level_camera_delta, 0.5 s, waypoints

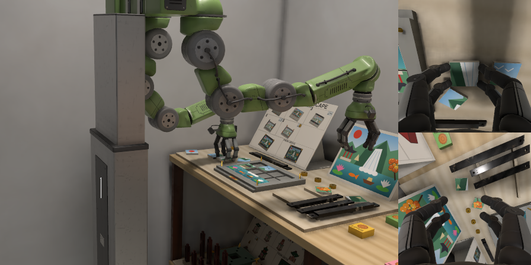R 540 374 1492, 0 100 0, -99 0 -11, 61, tips 19 -39 147, 18 38 147, -18 39 147, -18 -38 147. L 129 545 1909, 0 100 0, -47 0 88, 50, tips 19 32 146, 18 -34 146, -18 -33 146, -18 33 146. Base. Camera 581, 1 22 97, 100 -3 0

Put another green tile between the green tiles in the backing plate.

R513593488500500499499t500501500i500500500m500500500r500500500 L541448433500500500485t500490498i500514497m500515497r500486497 B500500500
